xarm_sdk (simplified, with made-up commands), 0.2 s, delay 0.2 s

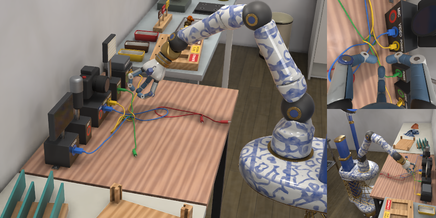R 644 -53 87, 55 28 -79, 73 -61 29, 22, tips 0 -19 133, 17 10 133, -16 9 132. Base. Camera 135 1695 989, 20 -86 -47, -97 -24 3
arm.set_servo_cartesian([643.8, -53.4, 87.3, 159.4, -33.0, 61.7])
arm.set_gripper_position(133)
arm.move_thumb(0.0, -19.0, 132.6)
arm.move_index(16.7, 10.0, 132.8)
arm.move_middle(-16.4, 9.4, 132.3)
base.move(0.0, 0.0, 0.0)

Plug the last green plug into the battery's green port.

arm.set_servo_cartesian([633.3, -12.3, 85.0, 160.1, -31.5, 78.5])
arm.set_gripper_position(132)
arm.move_thumb(0.0, -18.7, 132.6)
arm.move_index(16.4, 9.9, 132.7)
arm.move_middle(-16.6, 9.4, 132.1)
